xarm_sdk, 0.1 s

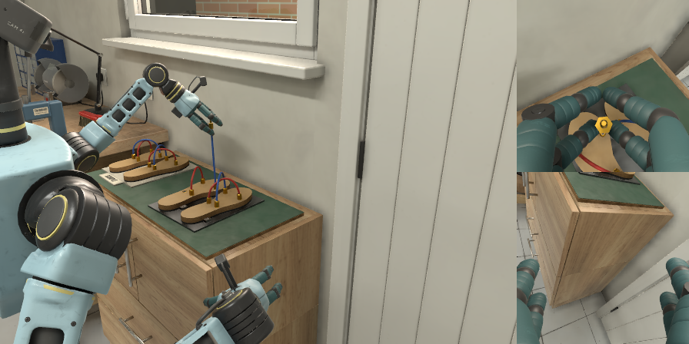R 339 -234 70, 56 68 -48, 83 -41 38, 112, tips 19 -66 131, 19 66 131, -19 66 131, -19 -66 131. L 652 266 239, 60 -38 -71, -51 -86 4, 0, tips 18 7 131, 19 -9 131, -19 -10 131, -19 12 131. Base. Camera -99 -772 599, 62 69 -37, 74 -67 -1
right.set_servo_cartesian([339.4, -233.8, 70.3, 141.6, -52.4, 95.5])
right.set_gripper_position(850)
right.move_thumb(18.6, -65.9, 131.1)
right.move_index(18.6, 65.7, 131.2)
right.move_middle(-18.6, 65.7, 131.2)
right.move_ring(-18.6, -65.7, 131.2)
left.set_servo_cartesian([651.6, 266.1, 238.8, 177.1, -45.0, -28.8])
left.set_gripper_position(3)
left.move_thumb(18.2, 7.5, 131.1)
left.move_index(18.6, -9.1, 131.0)
left.move_middle(-18.6, -9.5, 131.3)
left.move_ring(-18.6, 11.7, 130.8)
base.move(0.0, 0.0, 0.0)

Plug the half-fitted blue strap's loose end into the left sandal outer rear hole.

right.set_servo_cartesian([339.5, -233.9, 70.3, 141.6, -52.5, 95.5])
left.set_servo_cartesian([638.7, 273.4, 237.6, 177.3, -48.9, -28.9])
left.set_gripper_position(2)
left.move_thumb(18.2, 2.5, 131.2)
left.move_index(18.6, -4.2, 131.0)
left.move_middle(-18.6, -4.1, 131.3)
left.move_ring(-18.6, 7.3, 130.8)
base.move(0.0, 0.1, 0.0)
